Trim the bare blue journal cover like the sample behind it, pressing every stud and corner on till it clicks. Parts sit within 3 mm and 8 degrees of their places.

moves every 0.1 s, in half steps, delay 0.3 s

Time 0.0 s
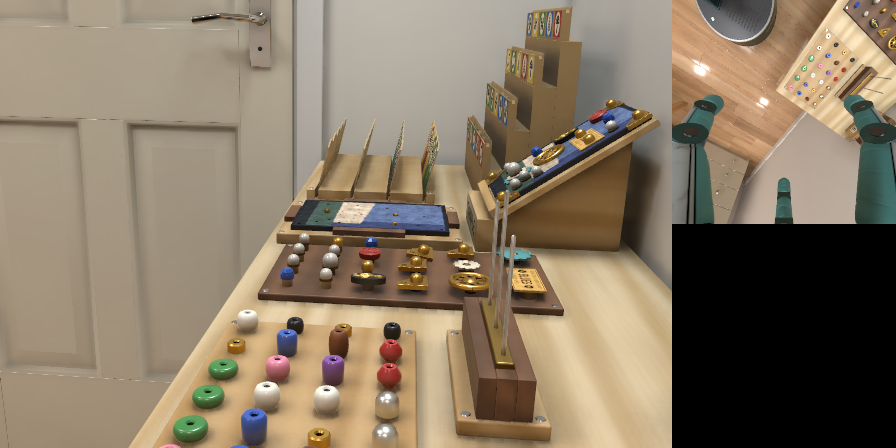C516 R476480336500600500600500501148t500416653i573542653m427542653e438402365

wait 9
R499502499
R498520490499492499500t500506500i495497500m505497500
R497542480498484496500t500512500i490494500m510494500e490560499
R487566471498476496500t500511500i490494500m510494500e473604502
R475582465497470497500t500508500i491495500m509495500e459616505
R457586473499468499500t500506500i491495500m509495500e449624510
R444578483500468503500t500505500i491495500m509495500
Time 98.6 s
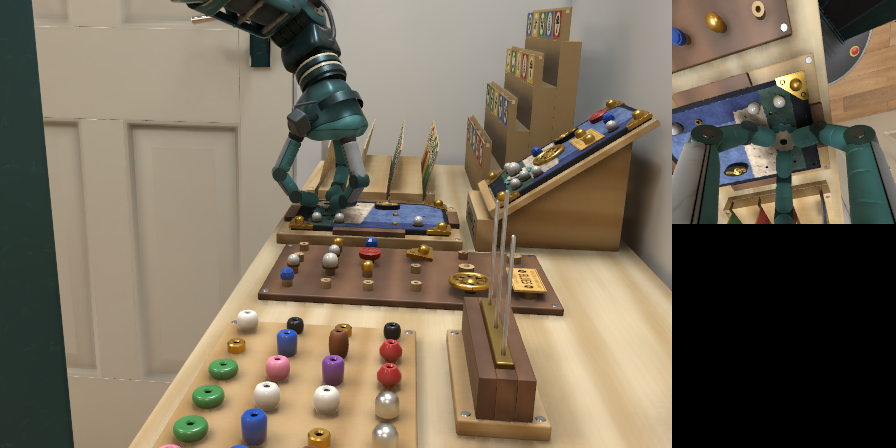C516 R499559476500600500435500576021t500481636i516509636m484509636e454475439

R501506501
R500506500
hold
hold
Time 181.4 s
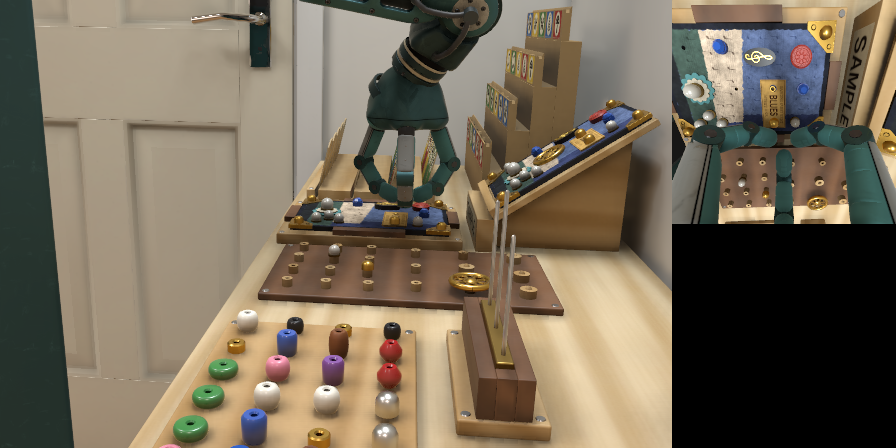C516 R522553458503600501585497447019t500482637i515509636m485509637e472475447

R479504427489434506500
R481508433492436517500
R489508445495444520500
R492508459496454518500
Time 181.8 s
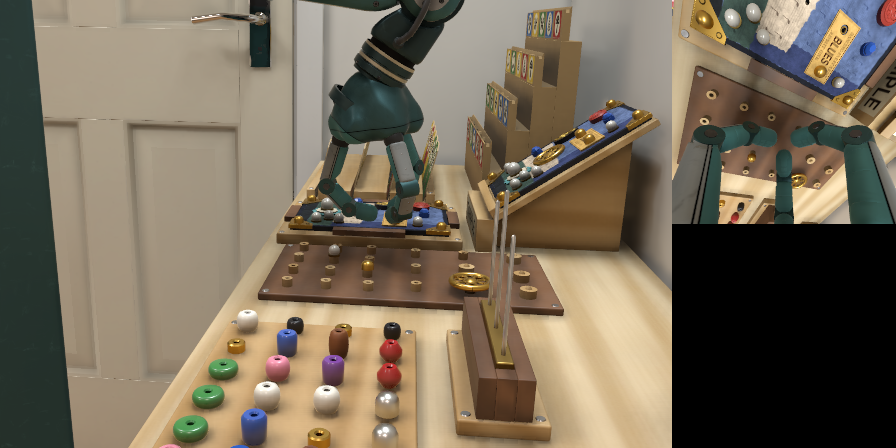C516 R516553440515599500599485493019t500482637i515509636m485509637e462476447

R494506469497468511500
R492506479499480504500
R497506486
R498506493
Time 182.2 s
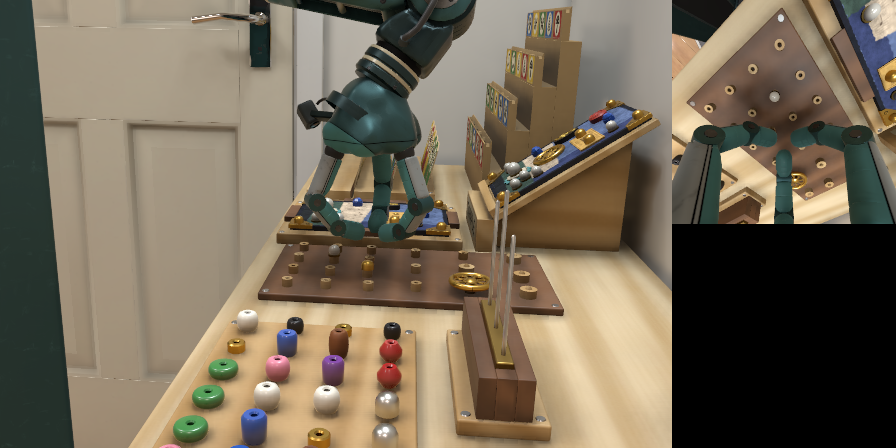C516 R512555428502600501594498534019t500482637i515509636m485509637e466475446

R501504496
hold
hold
hold
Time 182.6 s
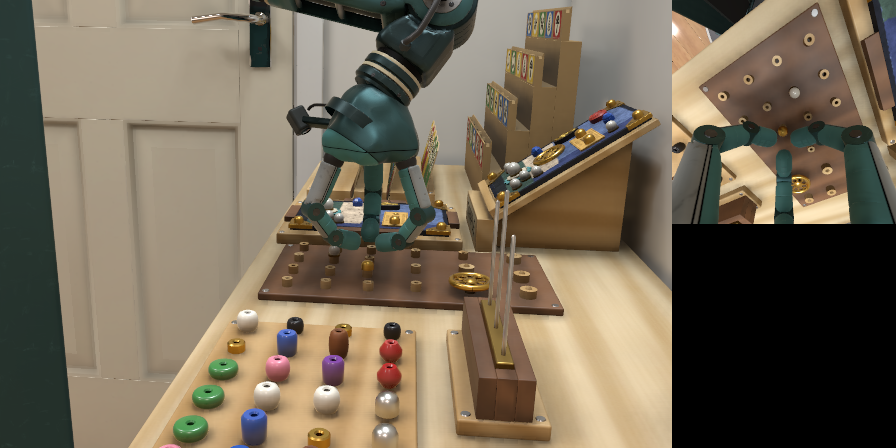C516 R511556425500600501591500542019t500482637i515509636m485509637e467475446

hold
R499510499
R499522499499498499500
R500526500
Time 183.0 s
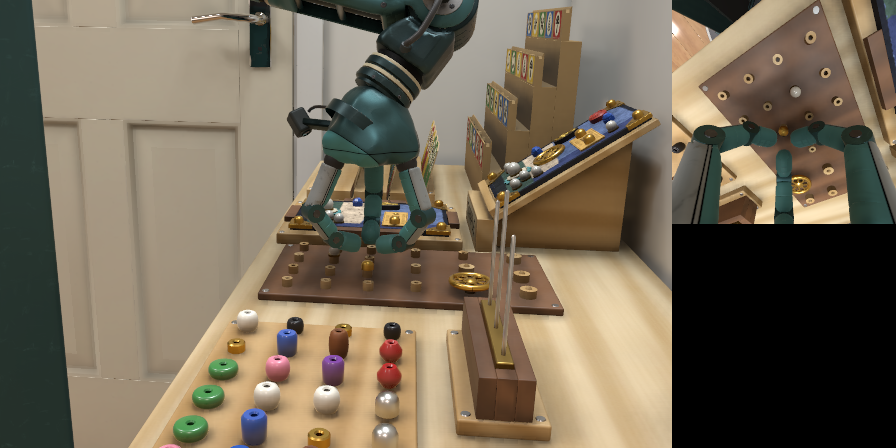C516 R511556425500600500591500542019t500482637i515509636m485509637e467475446

R500522500500500500500
R500514500
R500508500
R500504500
